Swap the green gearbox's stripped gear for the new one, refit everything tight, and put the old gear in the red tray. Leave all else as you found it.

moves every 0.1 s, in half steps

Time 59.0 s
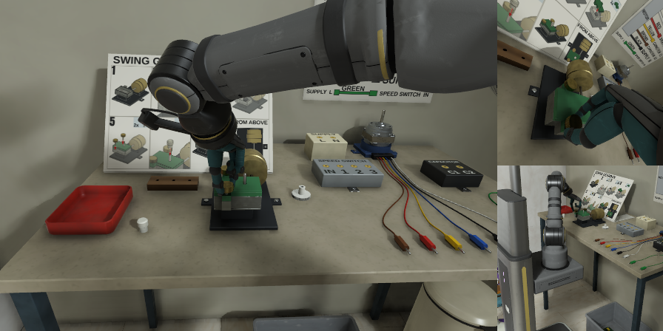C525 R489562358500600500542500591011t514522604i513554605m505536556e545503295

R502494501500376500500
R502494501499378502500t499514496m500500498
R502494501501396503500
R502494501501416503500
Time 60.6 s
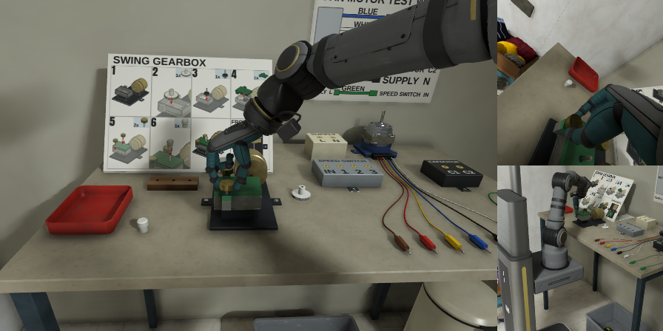C525 R489561358500600500401500512010t513523604i513555605m505537553e562497297

R502498501500436500500
R502500501499436502500t500511497i503485495m500501499
R502500501499436502500
R503500502500436500500
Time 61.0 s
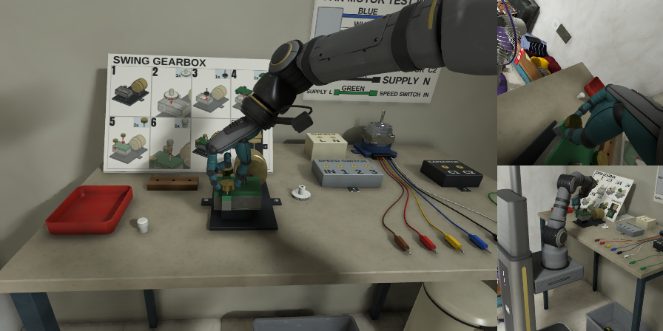C525 R488561358500600500403500477011t512523604i514554605m505538553e559501305

R503498499500436500500
R503500499500438500500
R502500501500438500500
R502500501500438500500
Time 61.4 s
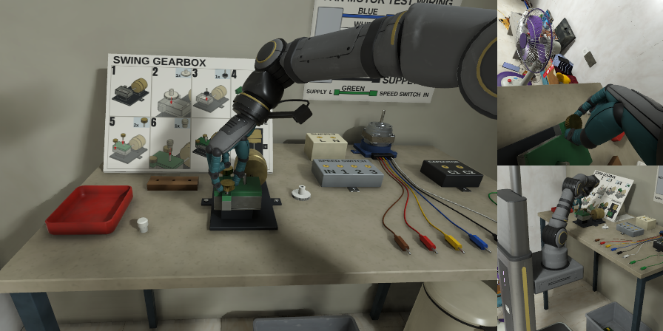C525 R489561358500600500419500442011t512523604i514554605m505538552e555506314

R502498501500436500500
R503498499500440500500
R503502499500458500500
R502504501500478500500
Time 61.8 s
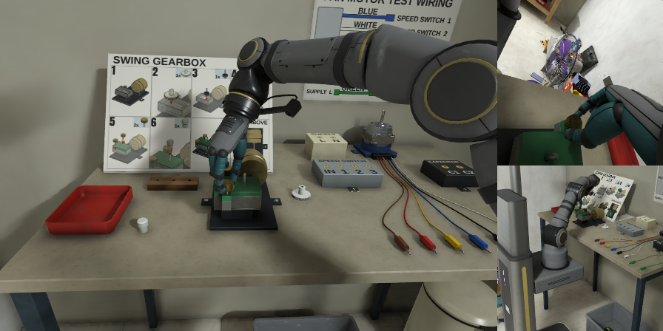C525 R489561358500600500446500416011t512523604i514554605m505538552e550514321

R502504501
hold
Rt502512497
hold
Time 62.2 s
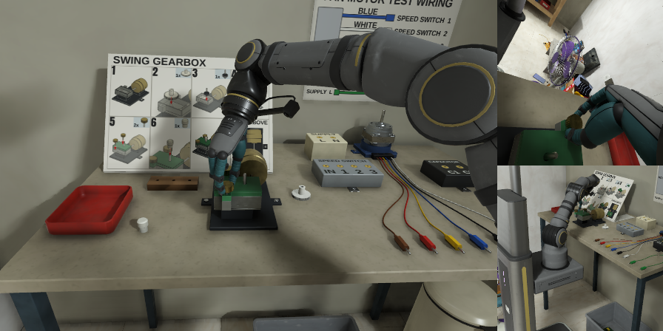C525 R488562358500600500447500415011t512523604i514554605m505538552e550515322

hold
R503500502500502500500t501507499i500492498
R503500502500506500500t500501500i500499500
R503498502500508500500t500499500i500501500
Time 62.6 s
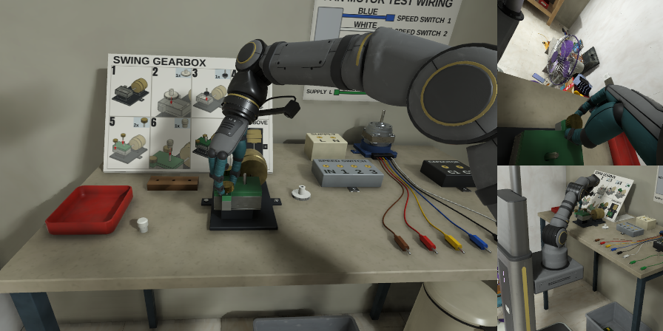C525 R489562358500600500445500416012t512523604i513556606m505538552e550515321

R503498499500512500500t500498500i501501500
R502498501500516500500t500497500i501501500
R503500499500526500500t500497500i501502500e508480481
R502498501500542500500t500495500i499506500m500499503
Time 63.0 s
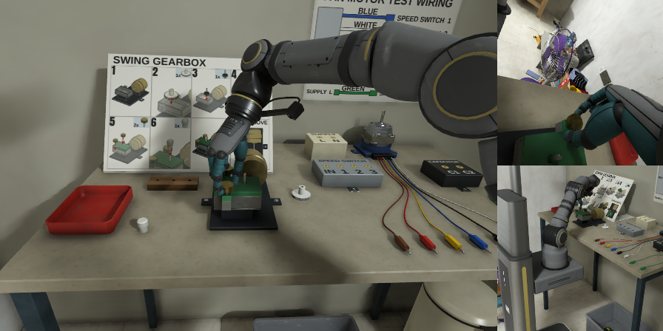C525 R489562358500600500436500424016t512520604i514558606m505538552e551512320

R501498498499560502500i499507499m500498506
R502498501499576502500t501497500i499504499m500499507
R502498501497586501500i499501500m500499506
R502498504490590498500m500500504
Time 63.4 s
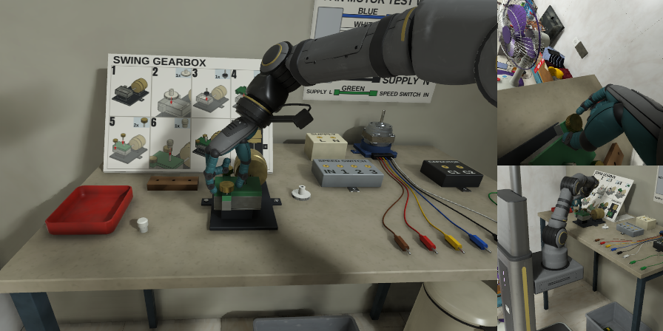C525 R488562358500600500411500454021t512516604i513563605m505536559e557505311

R502498504479592495500m500500503
R504500505470592498500
R504500505464592502500
R505500506463592508500
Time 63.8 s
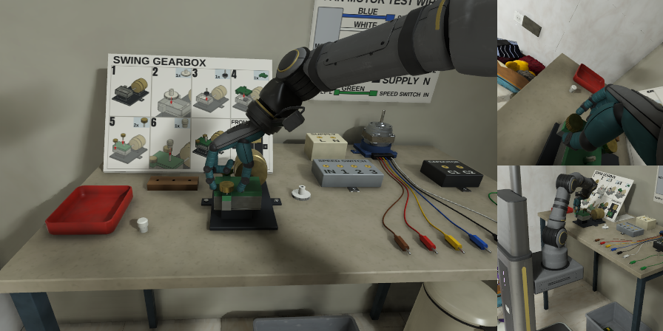C525 R489562358495598481401499517021t513516604i513563606m505536562e560500303

R507500507464592514500
R509500504466592518500
R510500502470592523500
R510502500473592528500
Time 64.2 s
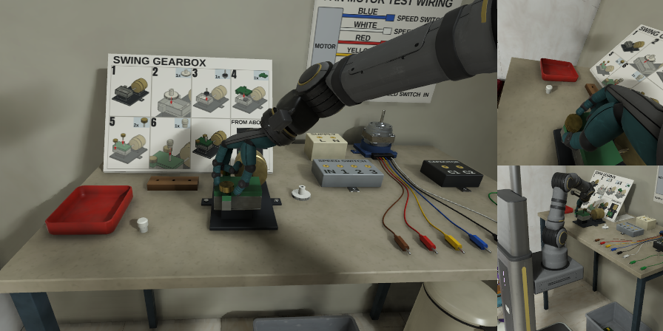C525 R489562359470591471427497568021t513516604i513563606m505536562e564497296

R511502498477590530500
R509502497482590533500
R508502496486586534500
R508502496493560524500
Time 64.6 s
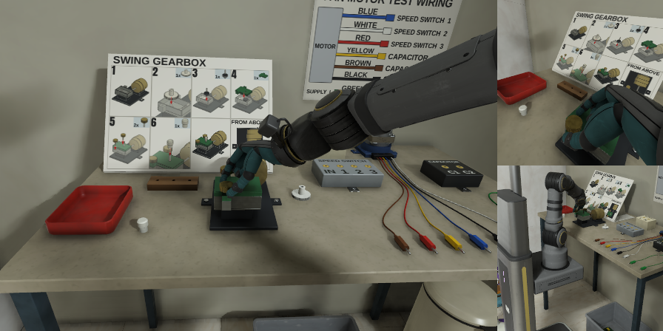C525 R489562358440578486474497596021t513516604i513563606m505536562e570495285

R506502499496530512500
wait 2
R502500501
hold
Rt500502500i500496499
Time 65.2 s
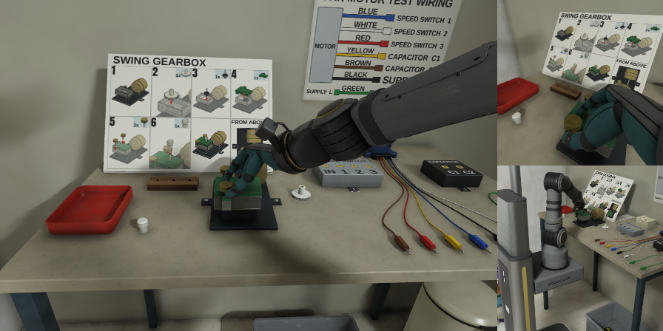C525 R489562358436577490481497598021t513516604i513563606m505536562e571494283

Rt500505500i500494499
R500498500i500494500
Rt500504500
Rt500504500i500496500
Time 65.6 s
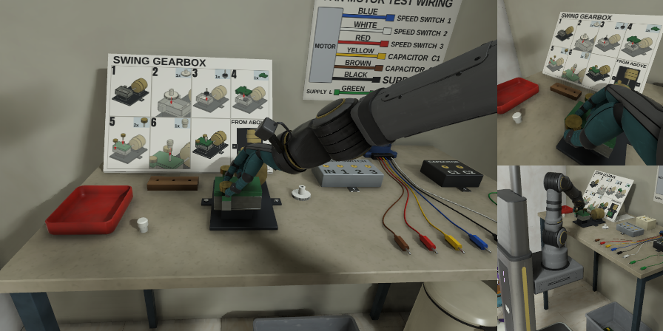C525 R489562358436577490481496598014t513520604i513558605m505536562e571494283

Ri500495500
Rt500499500i500495500
Rt500503499i500496499
Rt501508498i501492497m500500498
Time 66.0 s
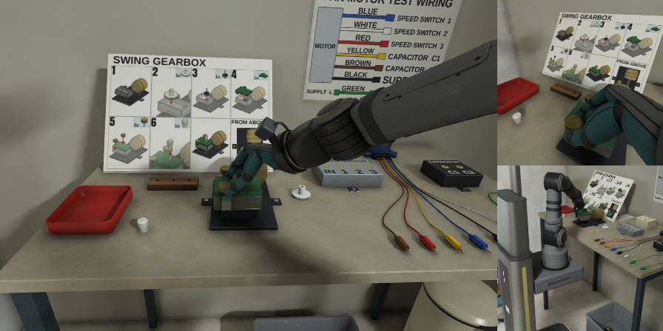C525 R489562358436577490481496598013t513521605i513555606m505536562e571494283

Rt501515496i502488496m500500497
R502498501
R502490501m500500497
R502482501m500500497
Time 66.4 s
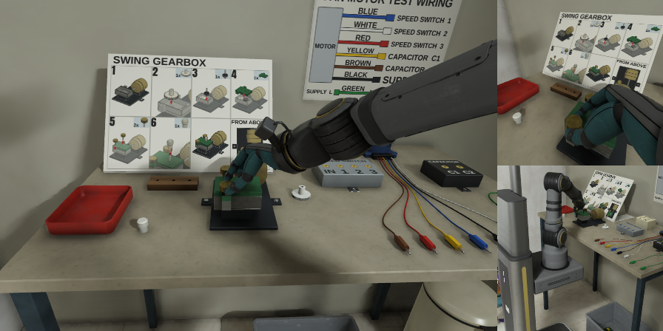C525 R489562358436577490481497598010t512523604i513554605m505536559e571494283

R502472501t502513497i502488496
R498466503m500500497
R483468517500502500500
R464480534500504500500
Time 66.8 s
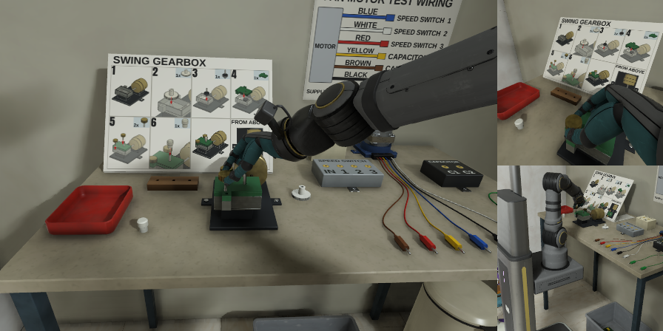C525 R488556359437577490481497598010t512523604i514554605m505537556e571494281

R440500555500506500500m500500498
R421516572500508500500
R410528581501510503500
R406534583501510503500m500501499
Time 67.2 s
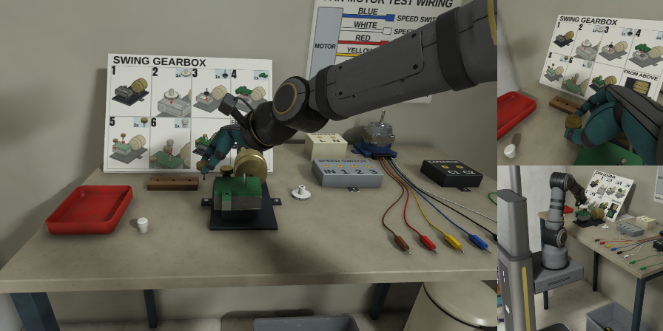C525 R476558370436577493485497599010t512523604i514554605m505537554e562497295

R404538582501510503500
R406540583502510501500
R407542581502510501500
R413540576502508501500
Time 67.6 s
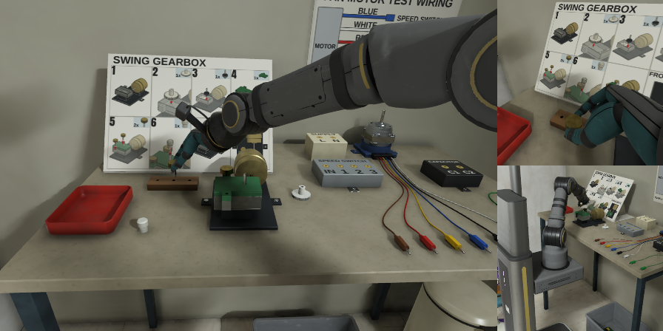C525 R459565385436577496491497600010t512523604i514554605m505538553e545507307

R429532563503506502500
R449522545503506502500
R472510527
hold
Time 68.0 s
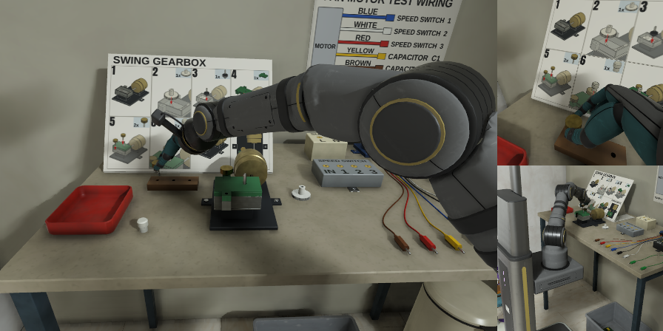C525 R448570394435576499494496600010t512523604i514554605m505538553e535519313

hold
hold
Rt503513496i501488496
hold
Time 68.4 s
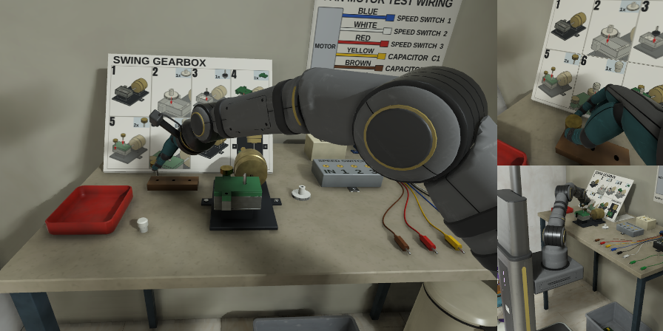C525 R448570395435576500495496600010t513523604i513554605m505538553e534519313

hold
R503498499
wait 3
R501500498
R501504498
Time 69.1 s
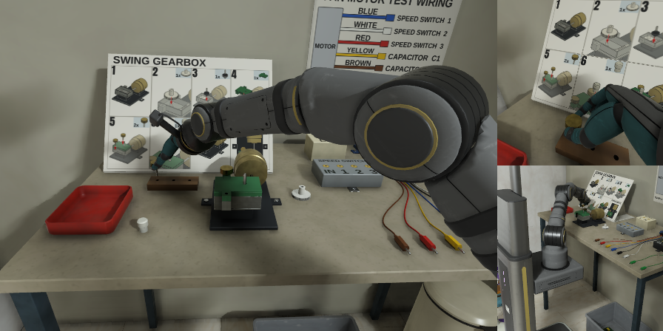C525 R448570395435576500495496600010t514523604i513555605m505538553e534519313

R501508496501500498500
R502510497502500497500
R502510497
R501512498
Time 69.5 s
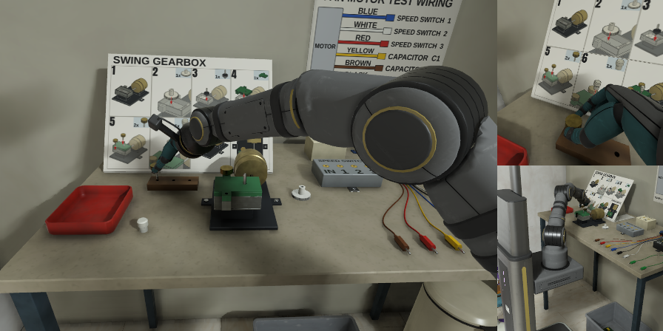C525 R448572394436577500495495600010t514523604i513555605m505538553e534519312

R501512498
R502512501
R502510501t501512497
R502510501
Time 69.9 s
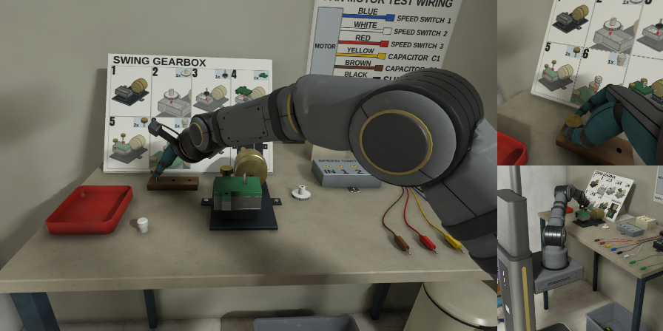C525 R448574394436577500495495600010t514523604i513555605m505538553e533520313

R503510499
R503512499
R502510501
hold
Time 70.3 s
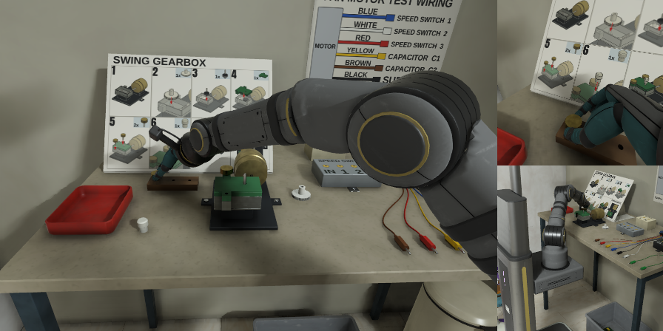C525 R448576394436577501495495600011t514523604i513554605m505538553e533521313

hold
Rt500513497
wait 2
Rt500507498i501494498
R503498499t500500499i500499500
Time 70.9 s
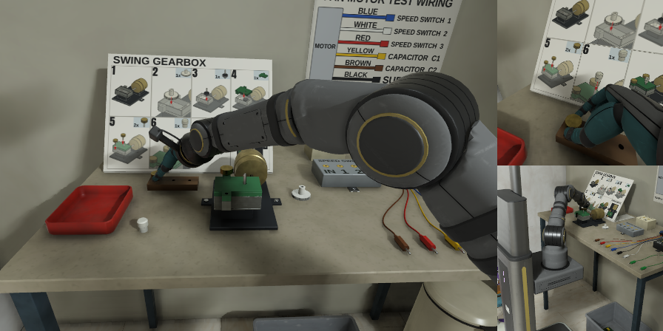C525 R448577394436577501495495600011t514523604i513555605m505538553e533521313

Rt500499500i500501500
R502496501t500498500i500501500
Rt500498500i500502500
R502494501t500497500i500503500
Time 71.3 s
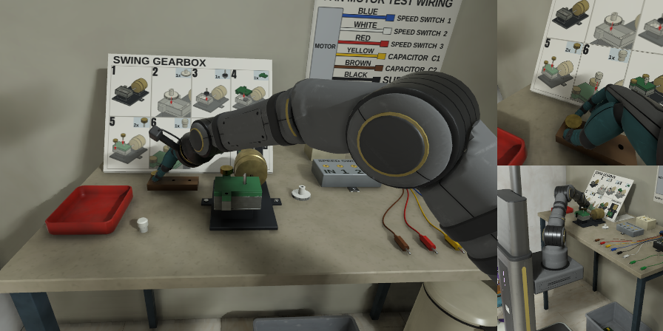C525 R448576394436577500495495600014t514520604i513557605m505538553e533521313

R504490501t500496500i500505500m500499503
R507484500m500499506
R512478501t499498500i500503500m500499506
R516474499500502500500m500500505
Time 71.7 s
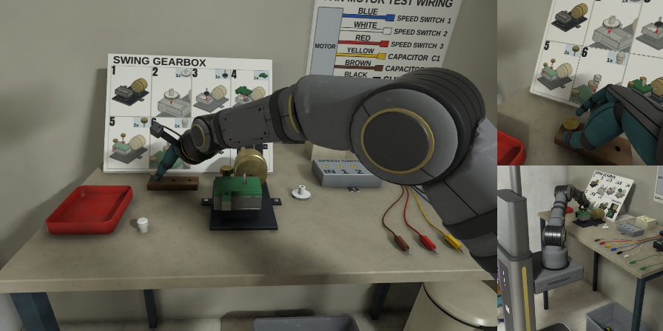C525 R449574394436577501495495600019t513517604i513561605m505536558e534519313

R521468495497510493500m500500504
R527464489490522486500
R539456483486536478500
R552452475483546471500e467494438
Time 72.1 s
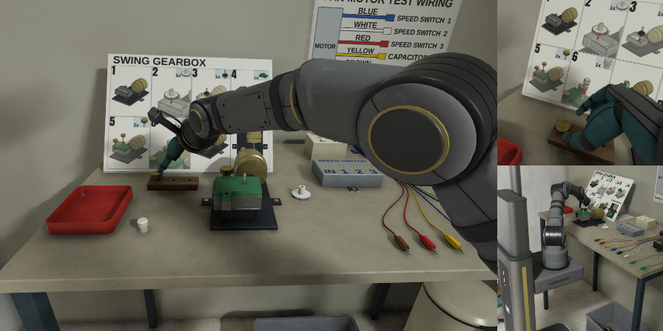C525 R453569392442581503506500600020t513517604i513562605m505536562e532517307

R562452470482554466500
R567456466481556465500
R573464465479558464500
R574470464479556464500
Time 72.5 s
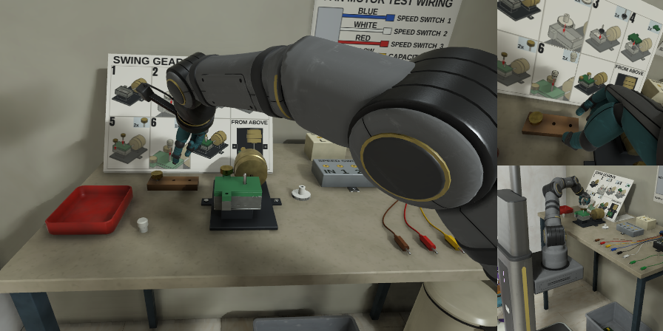C525 R465561387462592509538507592020t513517604i513562605m505536562e528517299

R575474462479556464500
R575480462480556462500
R572486463479554464500
R567492466480550466500
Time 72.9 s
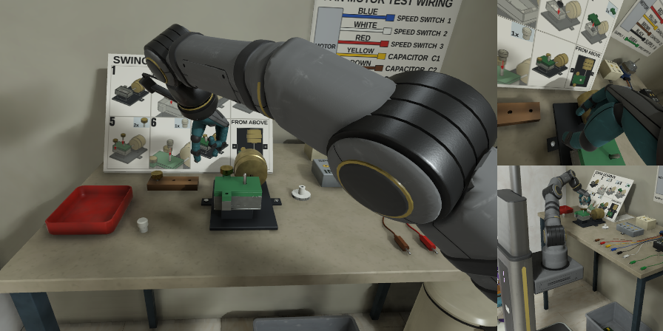C525 R479558380485599507568505573020t513517604i513562605m505536562e525521301

R555496473484540474500
R543498481488530479500
R527500489492518487500
hold
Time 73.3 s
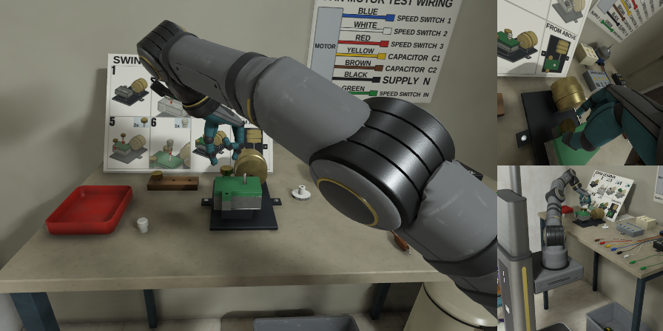C525 R487557376499600501582500557020t513517604i513562605m505536562e523527306

hold
hold
hold
hold
R502510501t500501500i500499500
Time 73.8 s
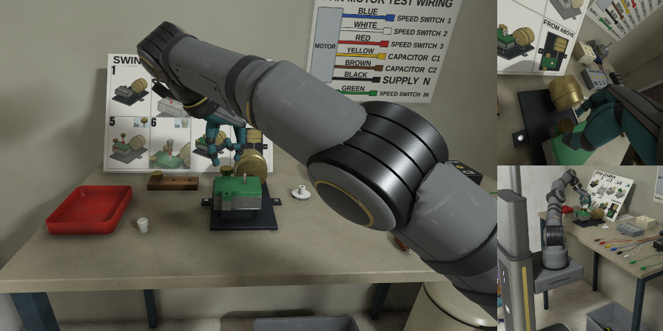C525 R487557376500600500582500557020t513517604i513562605m505536562e523527306

R504520501t500504500i500497500
R504528501t500501500i500499500
R504526501t500504500i500496500
R503518499t500499500i500501500
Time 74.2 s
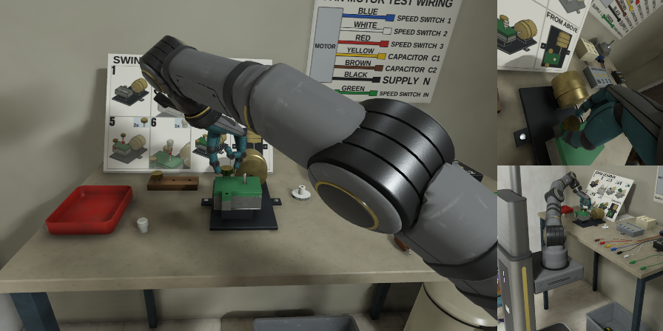C525 R488562376500600500582500557016t513519604i513559605m505536562e523526304

hold
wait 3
Rt500502500i500498500
Rt500504500i500496500
hold
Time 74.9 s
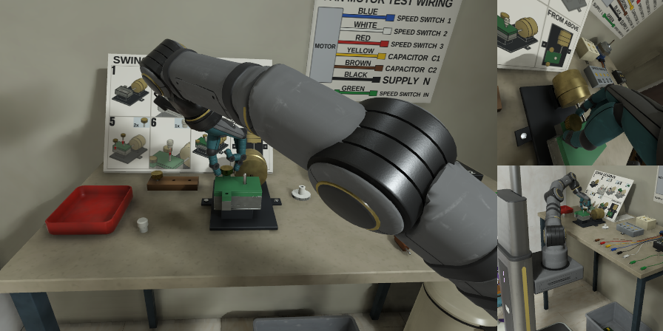C525 R488563376500600500582500557016t513520604i513560605m505536562e523526304

Rt500504500i500496500
Rt500499500i500496500
Ri500496500
Ri500498500
Rt501510498i501491498m500500499
R502500501t501518496i502485495m500500497
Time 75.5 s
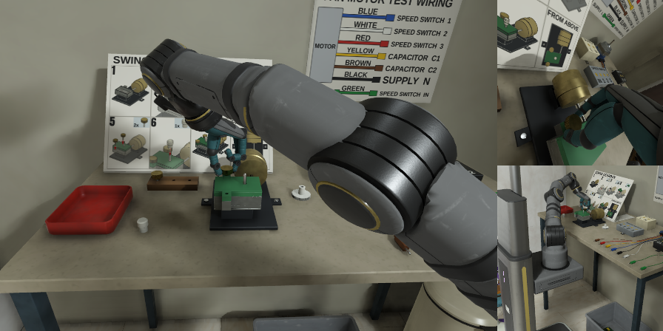C525 R488563376500600500582500557011t513521604i513555605m505536561e523526304

Rt501514497i501488496
R502500501500496500500t501514497i501487496m500500497
R501498503502478501500i502487496m500500497
R501498503502454501500
R502498501500432500500t502514496m500500497
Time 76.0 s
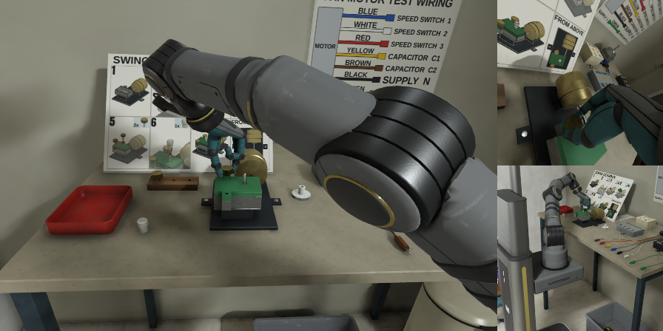C525 R487563376500600500575500566010t512522604i513554605m505536557e524522300

R503500499500416500500
R502500501500404500500
R502500501500394500500t500513496i502488496m500500498
R502500501500386500500t499515496i502486496
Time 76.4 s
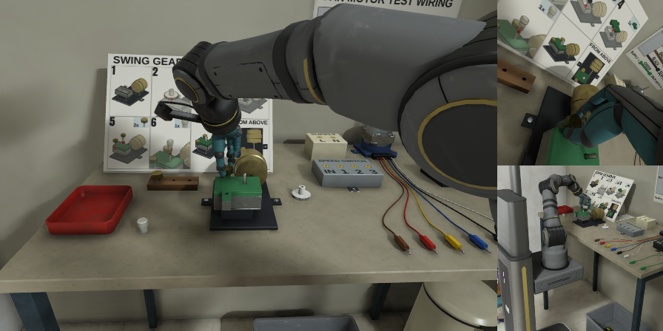C525 R487563376500600500536500593010t514522604i513554605m505536555e534508292

R502500501501380503500t500517495i503483494m500501498
R502498501501380503500t500520493i504481492
R502498501501382503500t500524491i504476490m500501499
R502498501502382501500t501526490i504474488
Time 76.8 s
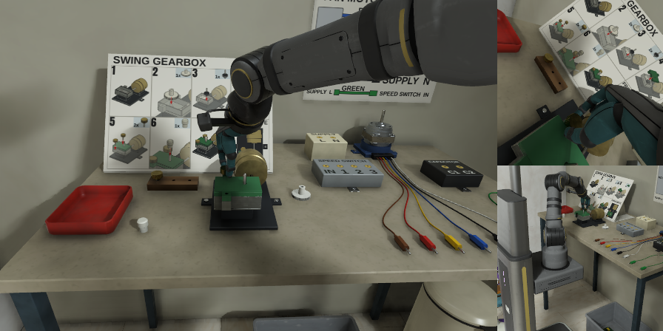C525 R487563376500600499456501590010t513524604i515554605m505537553e550500294

R502498501500382500500t502527489i502472487
R502498501499380502500t504526489
R502498501498378503500i503473487
R502498501498376503500e491540584
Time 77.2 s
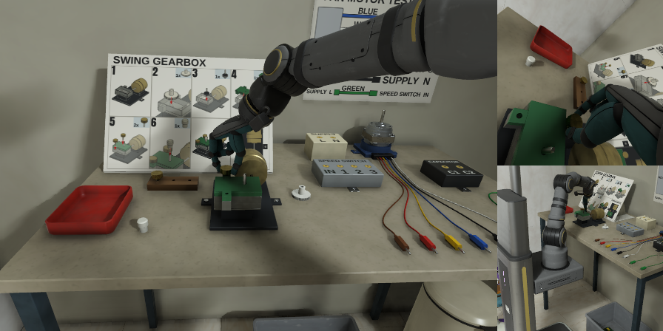C525 R487563376502600501408501538009t512524604i514555605m505538553e555502304

R502498501498374503500
R502498501498374503500
R502498501496378502500
R504498501497410501500
